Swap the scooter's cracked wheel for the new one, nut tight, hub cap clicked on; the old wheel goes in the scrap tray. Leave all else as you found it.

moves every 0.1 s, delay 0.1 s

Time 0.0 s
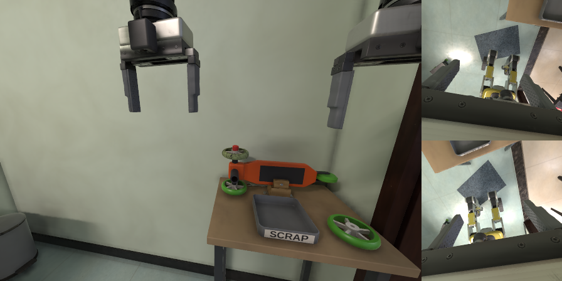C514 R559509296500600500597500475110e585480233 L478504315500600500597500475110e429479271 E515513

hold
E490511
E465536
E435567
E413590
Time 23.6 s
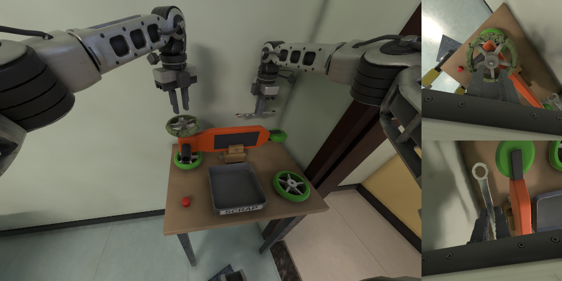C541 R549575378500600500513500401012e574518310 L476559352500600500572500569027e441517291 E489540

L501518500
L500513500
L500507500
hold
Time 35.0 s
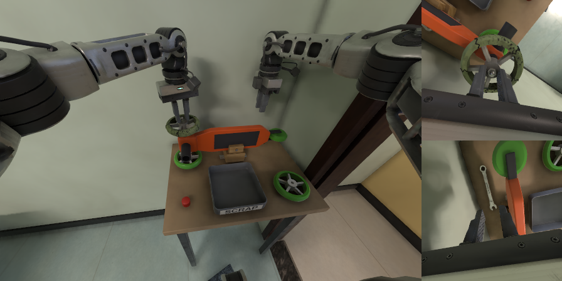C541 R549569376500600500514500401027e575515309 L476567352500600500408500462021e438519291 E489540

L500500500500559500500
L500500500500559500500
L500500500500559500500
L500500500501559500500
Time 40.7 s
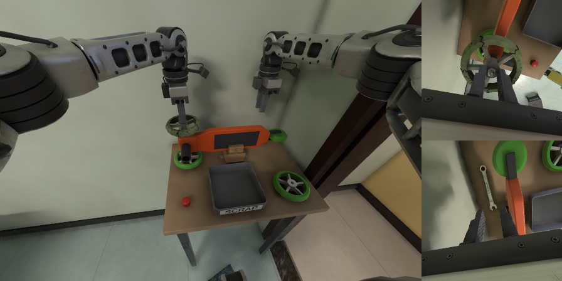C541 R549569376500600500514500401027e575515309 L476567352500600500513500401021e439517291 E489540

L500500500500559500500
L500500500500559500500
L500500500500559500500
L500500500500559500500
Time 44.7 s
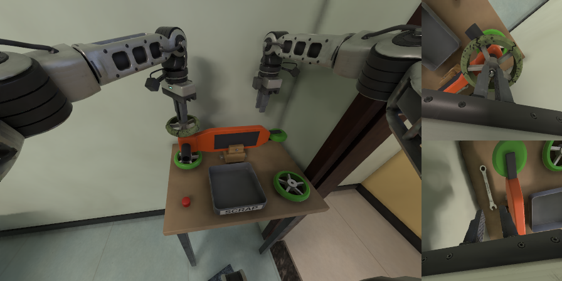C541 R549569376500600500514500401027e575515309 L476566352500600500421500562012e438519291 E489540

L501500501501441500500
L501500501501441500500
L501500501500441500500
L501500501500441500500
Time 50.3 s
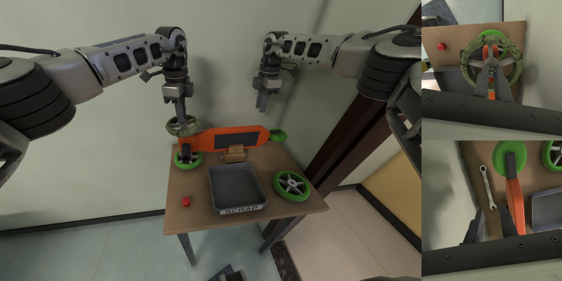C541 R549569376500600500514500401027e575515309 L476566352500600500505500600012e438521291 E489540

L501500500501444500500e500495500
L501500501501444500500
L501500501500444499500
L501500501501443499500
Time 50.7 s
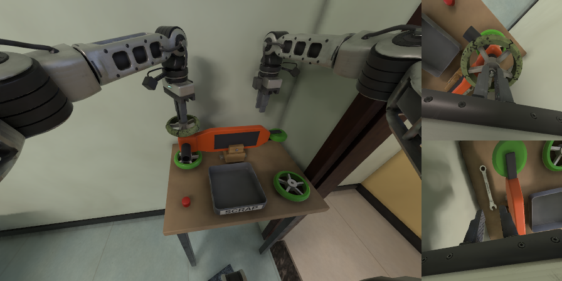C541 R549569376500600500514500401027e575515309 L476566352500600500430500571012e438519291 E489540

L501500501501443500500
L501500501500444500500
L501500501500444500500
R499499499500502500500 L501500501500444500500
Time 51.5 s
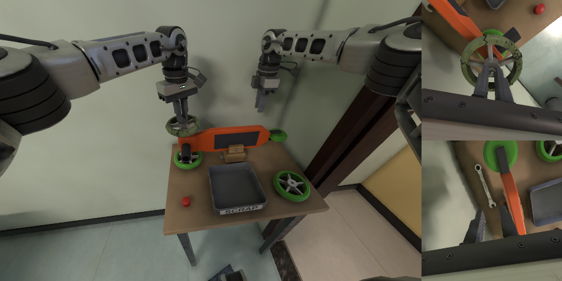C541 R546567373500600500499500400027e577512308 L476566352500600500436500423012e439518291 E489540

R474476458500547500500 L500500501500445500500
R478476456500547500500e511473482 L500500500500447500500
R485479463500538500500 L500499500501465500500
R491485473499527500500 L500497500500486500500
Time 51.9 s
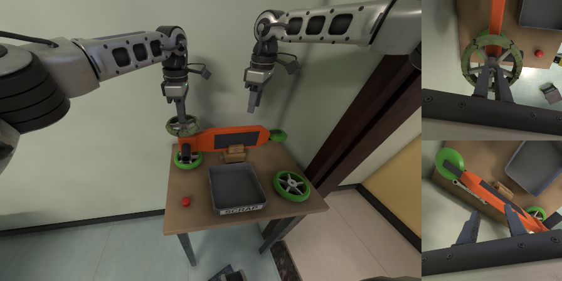C541 R536558356500600501439501421044e583502301 L476566352500600500510500401012e439517291 E489540

R496492486499515501500
L500499500500500500500
R499500500
hold
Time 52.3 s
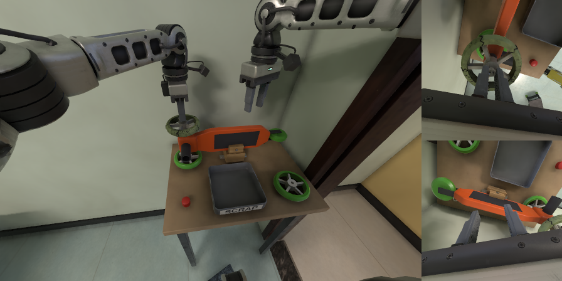C541 R533553348500600500421500439044e585498298 L476565352500600500522500403012e439517290 E489540

hold
hold
L500492500
L499484499
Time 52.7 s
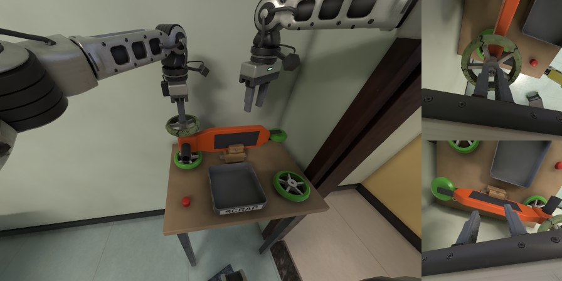C541 R533553348500600500421500439044e585498298 L476565352500600500522500403012e439517290 E489540

L497481491500501500500
L493484481500502500500
L490488467500504500500
L489492455499505500500e454486484
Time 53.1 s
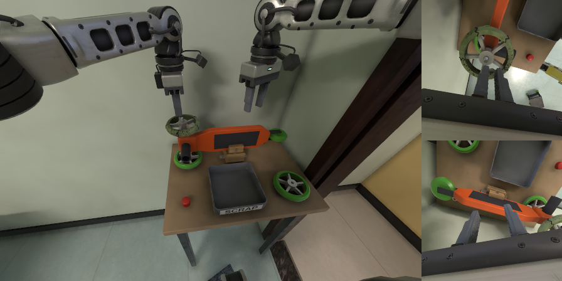C541 R533553348500600500421500439044e585498298 L474558346500600501520501402012e434512289 E489540

R492500500 L491501447499506500500e454489481
R481500501 L496510443499506500500
R466501502 L498520446499506500500
R454502503 L500527452499506500500
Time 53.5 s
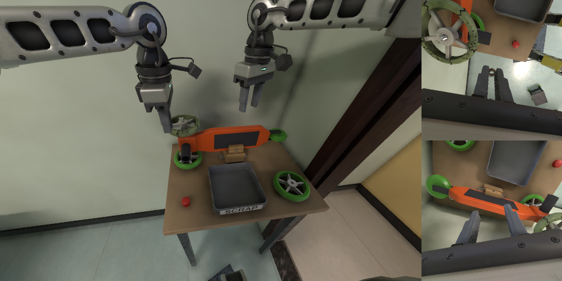C541 R528554349500600500421500439044e582497299 L471559324500600501512501401012e415508281 E489540

R446502504 L500538462499506500500
R443502504 L501546472499506500500
R443502504 L501554481499506499500
R443502504e445505505 L501558487500506499500
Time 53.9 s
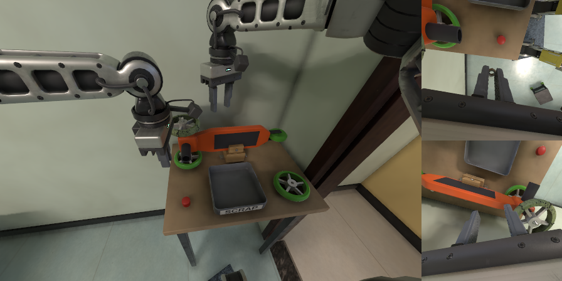C541 R505554350500600500421500439044e564498305 L471576309500600500503500400012e407513278 E489540

R445502503 L501559490500506500500
R448502503 L502557491500506500500
R459502502 L502546492500505500500
R471501502 L501532495500504500500
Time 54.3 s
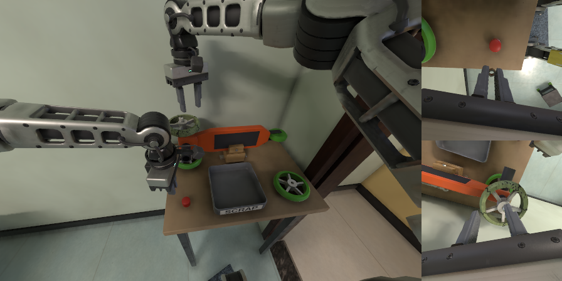C541 R482555352500600500421500439044e540502306 L472601305500600500494500400012e406526281 E489540

R485500501 L501516497
R495500501
L500500500
hold
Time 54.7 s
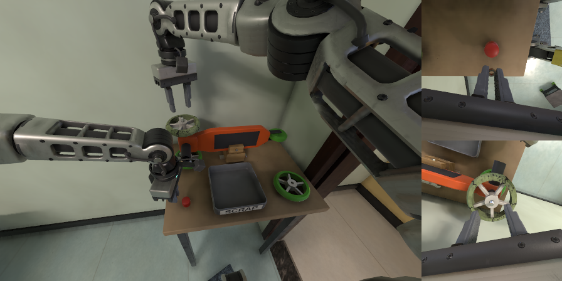C541 R476555352500600500421500439044e530505305 L472607303500600500491500400012e407530282 E489540

hold
hold
R500508500
R500516500
R500523501
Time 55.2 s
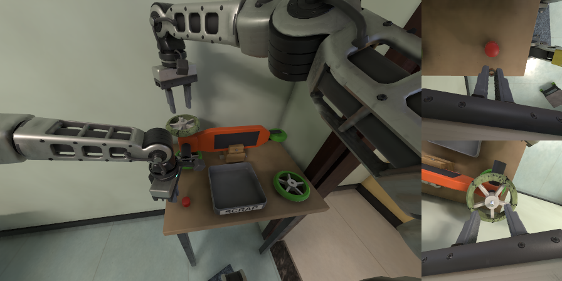C541 R476558352500600500421500439044e531506305 L472607304500600500492500400012e407530282 E489540

R500525501
R500523500
R500518500
R500510500
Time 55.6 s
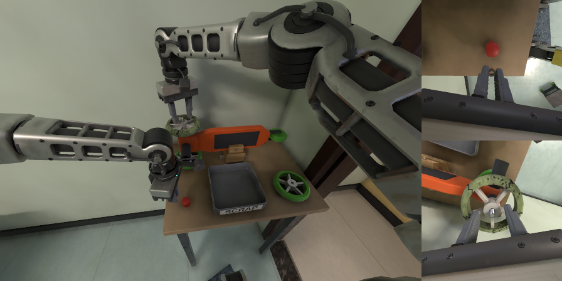C541 R476567352500600500421500439044e532509307 L472607304500600500492500400012e407530282 E489540

R500503500500500500460
R500500500500500500460
R500500500500500500467
hold
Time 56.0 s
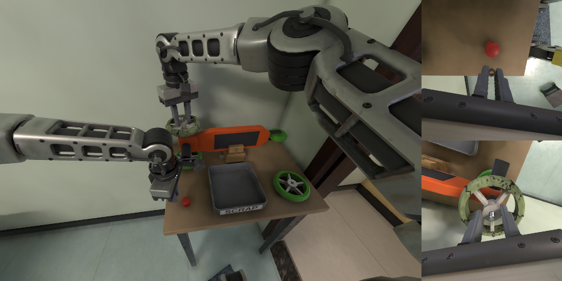C541 R476569352500600500421500439031e532510308 L472607304500600500492500400012e407530282 E489540

R501498500
R501491501
R501481501
R501469500
R503465499
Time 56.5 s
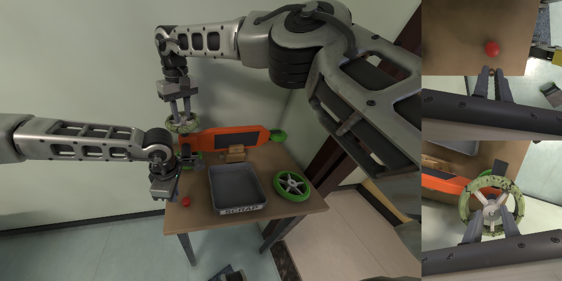C541 R476564352500600500421500439031e532509307 L472607304500600500492500400012e407530282 E489540

R515475490500500499500
R528489480
R538499472e555474497
R543504467e559477493
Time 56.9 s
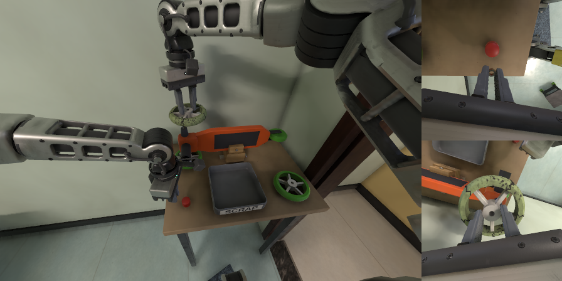C541 R484556346500600500421501439031e540501306 L472607304500600500492500400012e407530282 E489540

R546508465e558484491
R545512465e554491489
R541520469e547497490
R536528472e539503492
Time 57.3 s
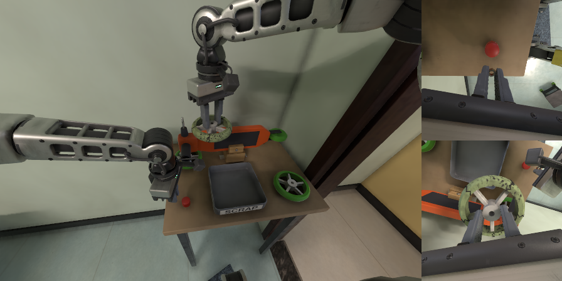C541 R503560332500600501421500439031e565494302 L472607304500600500492500400012e407530282 E489540

R530538477e530509496
R525546481e522514501
R521551485e515518505
R518551486e514525508
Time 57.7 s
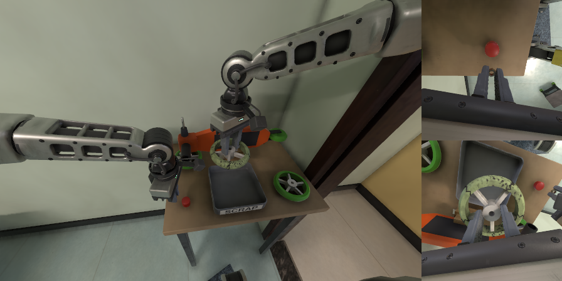C541 R515577323500600500421500439031e579497300 L472607304500600500492500400012e407530282 E489540

R514543489e512526508
R510530492e511521505
R506516496e506514503
R502506499
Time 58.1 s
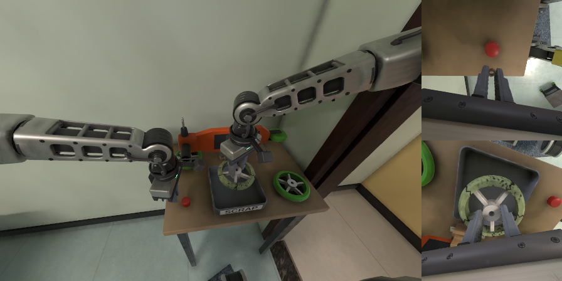C541 R521594318500600500421500439031e584507303 L472607304500600500492500400012e407530282 E489540

hold
hold
R500510500e501510503
R500522500e500521507
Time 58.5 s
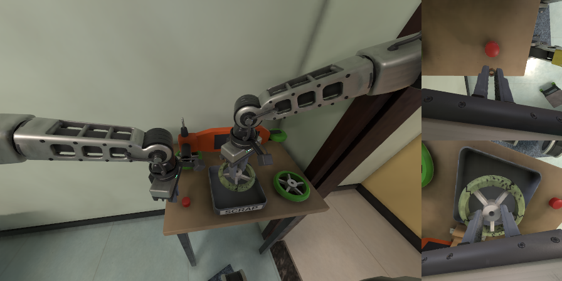C541 R521595319500600500421500439031e584509304 L472607304500600500492500400012e407530282 E489540

R500530500
R499531500
R499527500
R500521500e499515504
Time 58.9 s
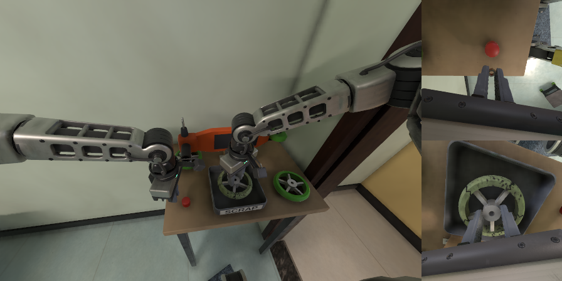C541 R521608318501600500421500439031e583517307 L472607304500600500492500400012e407530282 E489540

R501511500
R501503500500500500515
R500501500
hold
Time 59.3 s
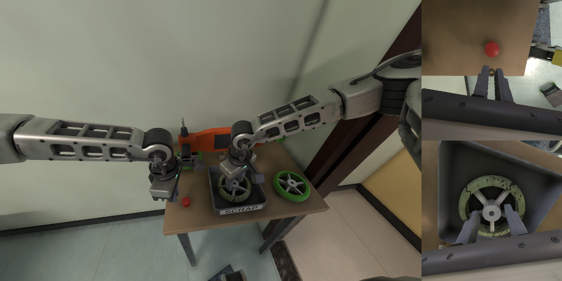C541 R521612319500600500421500439046e583521308 L472607304500600500492500400012e407530282 E489540

R500500499
R500498499
R500487500
R502476501
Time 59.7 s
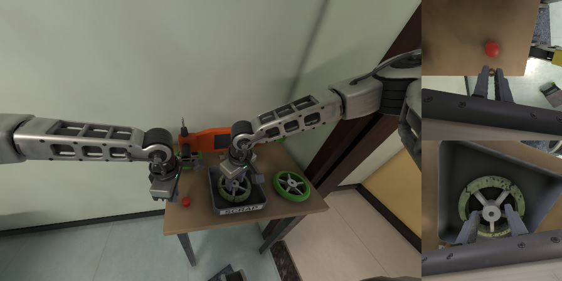C541 R521611318501600500421500439046e583521308 L472607304500600500492500400012e407530282 E489540

R512469501
R525470500
R542481501
R556494502e554515465
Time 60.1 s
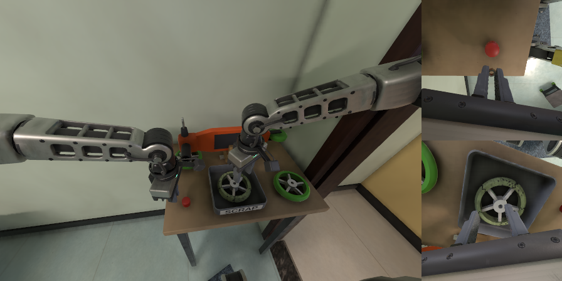C541 R528599319500600500421500439046e590516303 L472607304500600500492500400012e407530282 E489540

R563500502e555523458
R565501502500500500500e550524452
R563501502
R559501502
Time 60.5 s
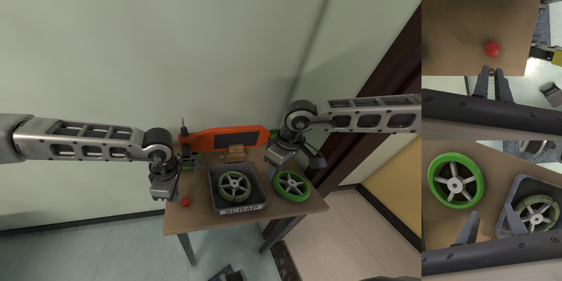C541 R555598320499600500421500439046e613524286 L472607304500600500492500400012e407530282 E489540

R546501501
R532500501
R516500501
hold
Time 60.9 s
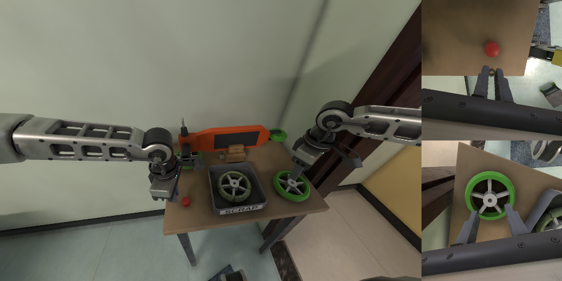C541 R573599320500600500421500439046e622530270 L472607304500600500492500400012e407530282 E489540

hold
hold
R500500500
R500501500
R500508500
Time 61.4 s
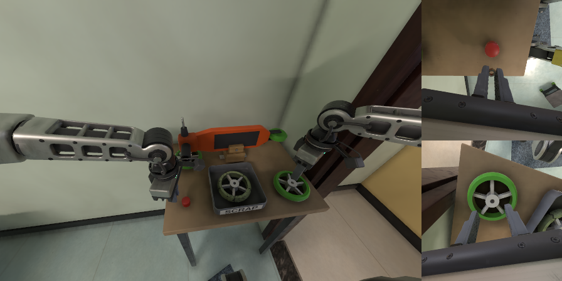C541 R573599320500600500421500439046e623531269 L472607304500600500492500400012e407530282 E489540

R500517500
R500523500
R500524500
R500522500
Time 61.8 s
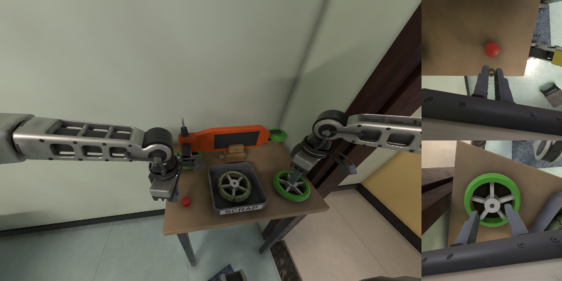C541 R573606320500600500421500439046e622531271 L472607304500600500492500400012e407530282 E489540

R500518499
R500511500
hold
hold
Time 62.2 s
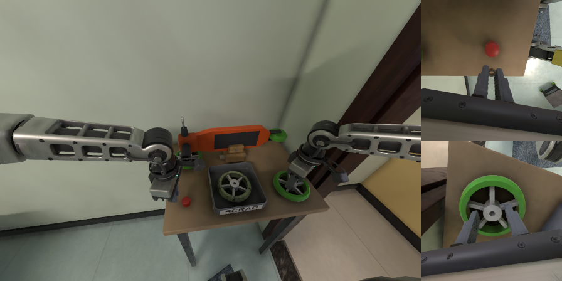C541 R573613320500600500421500439046e621532273 L472607304500600500492500400012e407530282 E489540

R500499500500500500460
R500499500500500500460
R500500500500500500460
R500500500500500500490
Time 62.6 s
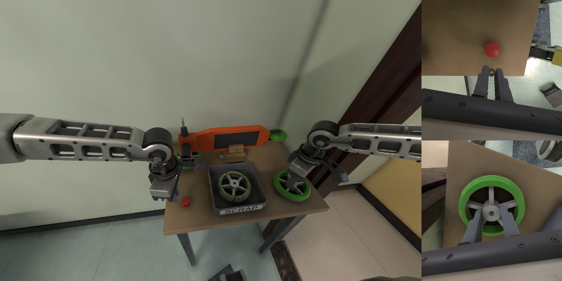C541 R573613320500600500421500439031e621532273 L472607304500600500492500400012e407530282 E489540

R500500500500500500490
R500500500500500500490
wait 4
R500490500
R500477500
R499462500
R496453500
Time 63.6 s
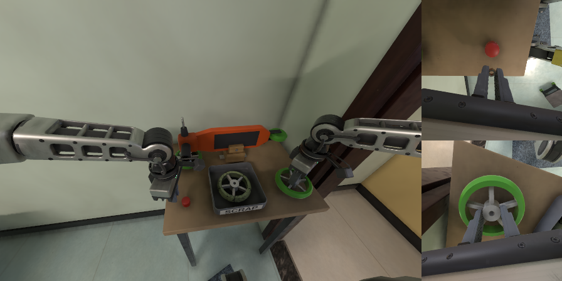C541 R573606320500600500421500439031e622532271 L472607304500600500492500400012e407530282 E489540

R486450500
R475452500
R464456500
R456459500
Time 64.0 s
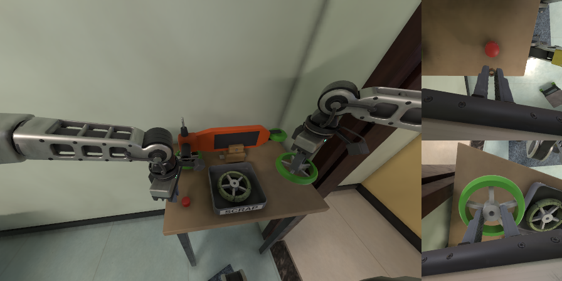C541 R566585320500600500421500439031e621528272 L472607304500600500492500400012e407530282 E489540

R452461500e475472533
R452462500e471469531
R452464502
R452468505
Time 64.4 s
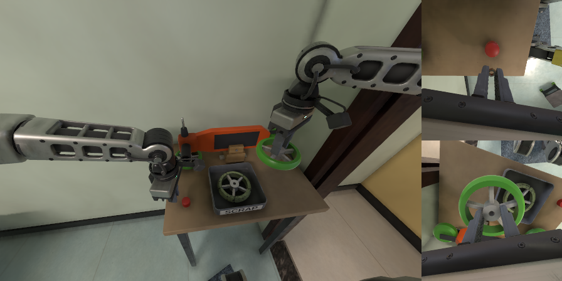C541 R545569320501600500421500439031e611517285 L472607304500600500492500400012e407530282 E489540

R451473510
R450479515
R449486520e451482524
R448490525
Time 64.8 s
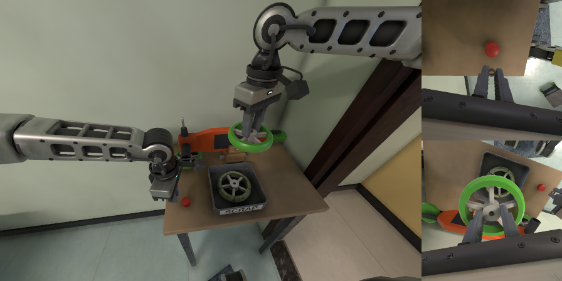C541 R524558325500600500421500439031e594507298 L472607304500600500492500400012e407530282 E489540

R448494529
R448497531
R448498532
R448498532
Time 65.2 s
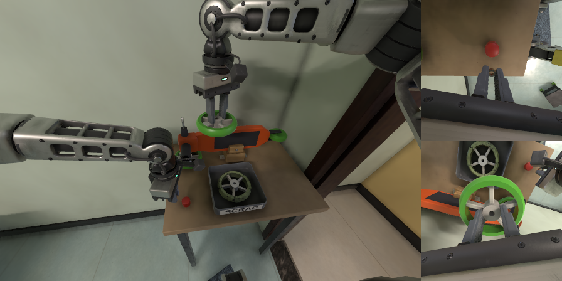C541 R501555337500600499421500439031e570504306 L472607304500600500492500400012e407530282 E489540

R450498531
R454498529
R464498523
R475499517
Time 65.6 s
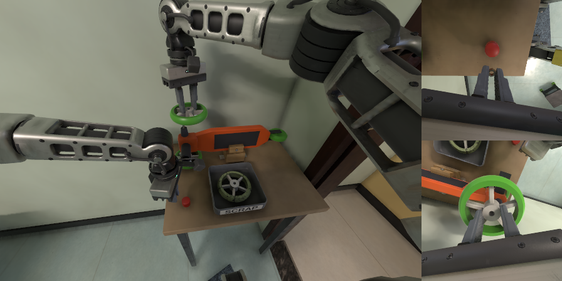C541 R481554349500600499421500439031e542507309 L472607304500600500492500400012e407530282 E489540

R488499510
hold
hold
hold
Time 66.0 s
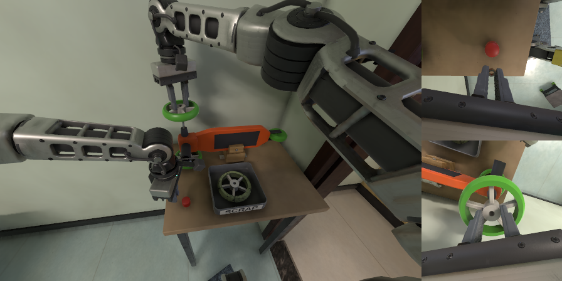C541 R476554352500600500421500439031e530510307 L472607304500600500492500400012e407530282 E489540

R500506500
R500511499
R500514499
R500514500
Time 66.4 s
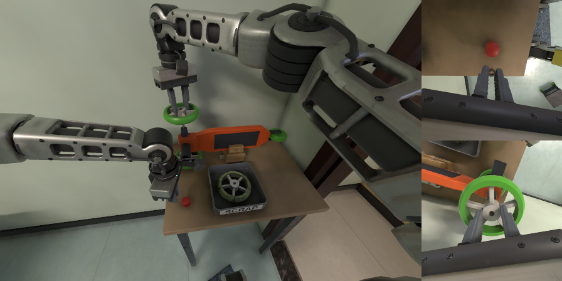C541 R476557352500600500421500439031e532511307 L472607304500600500492500400012e407530282 E489540

R501517500
R500519500
R500519500
R500517500
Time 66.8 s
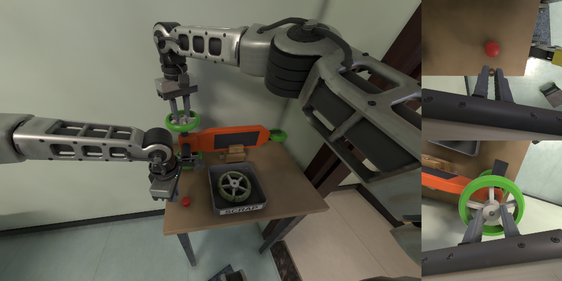C541 R476565352500600500421500439031e533514309 L472607304500600500492500400012e407530282 E489540

R500510500
R500503500
hold
hold
R500500500500500500514
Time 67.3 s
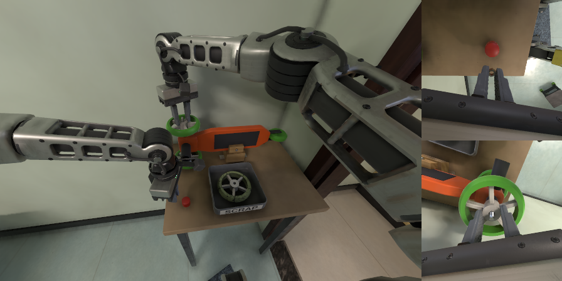C541 R476569352500600500421500439031e534516310 L472607304500600500492500400012e407530282 E489540

hold
hold
hold
R500494500500499500500 L500493501
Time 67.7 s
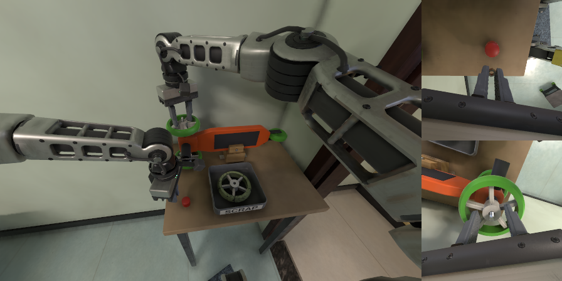C541 R476569352500600500421500439045e534516310 L472607304500600500492500400012e407530282 E489540

R500484500500498500500 L500482503e498486498
R507476501500496500500 L499466506500501500500
R520475503500495500500 L498451508
R537483507500494500500 L499441509500501500500
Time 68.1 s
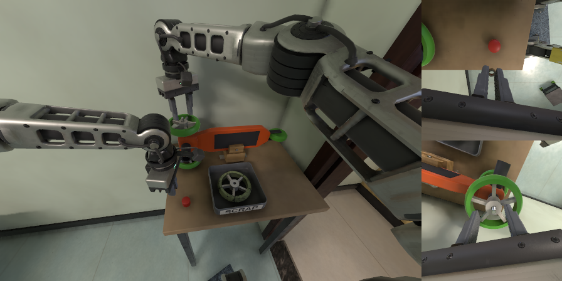C541 R478561352500600500424500435045e534513309 L472597305500600500491500400012e407525281 E489540

R550494508499493500500 L499437509500502500500
R557501510499492500500e552495503 L499440513500502500500
R560503510500492500500 L499446519
R560504509500493500500 L500456528500501500500
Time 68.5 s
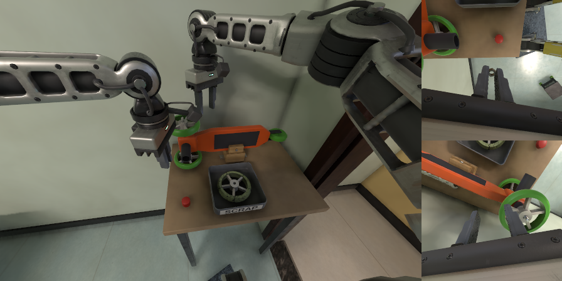C541 R499559356500600500431500427045e552510311 L471571310500600500488500401012e406514278 E489540

R559504509500493500500 L501467539500502500500
R558504511499492500500 L502477550500502500500
R558505512499490499500 L503486558
R553510515500484499500 L505495558501501501500
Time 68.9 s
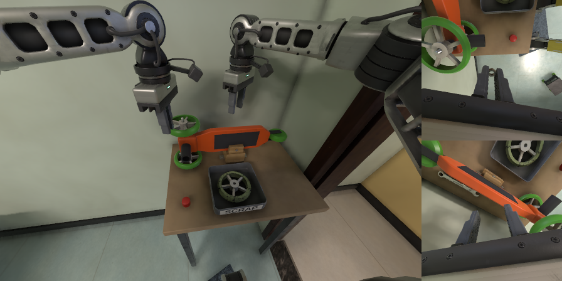C541 R525561361500600500440500420045e573511309 L472557328501600499486500401012e414509281 E489540

R545516520500475500500 L507505552501502501500
R537521527500467500500 L508511542
R530525531500460500500 L508514532
R522523528500462500500 L506512520
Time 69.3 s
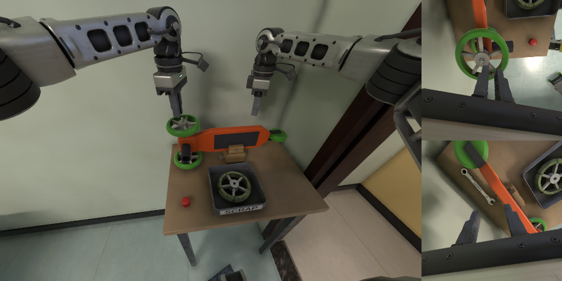C541 R543568370500600500476500403045e581517308 L475559348500600499484499401012e433513289 E489540

R515517521500471500500 L504507509
R508510513501482500500
R503504505501492499500
R501501501
